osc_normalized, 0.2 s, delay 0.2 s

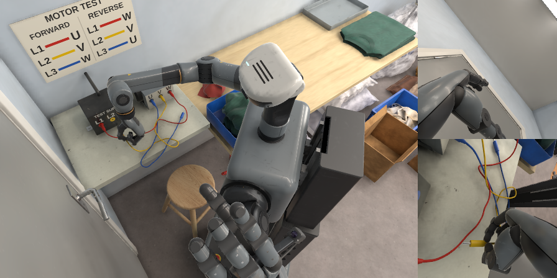R 567 -43 63, 44 47 -77, -75 -28 -60, 0, tips 16 36 107, 24 51 109, 6 44 67, -13 42 60. L 92 333 682, 72 -38 58, 36 -52 -78, 96, tips 17 13 122, 29 -106 123, 6 -107 125, -18 -107 121. Base. Camera 61 448 986, 18 -53 -83, -95 -31 -1

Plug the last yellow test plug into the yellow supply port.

[0.124, -0.096, -0.035, 0.010, 0.011, -0.059, 1.00, 0.000, 0.000, 0.000, 0.000, 0.000, 0.000, 0.000, 0.000, 0.000, 0.000, 0.000, 0.000, 0.000, 0.000, 0.000, 0.000, 0.000, 0.000, -1.00, 0.000, 0.000, 0.000, 0.000, 0.000, 0.000, 0.000, 0.000, 0.000, 0.000, 0.000, 0.000, 0.000, 0.000, 0.000]
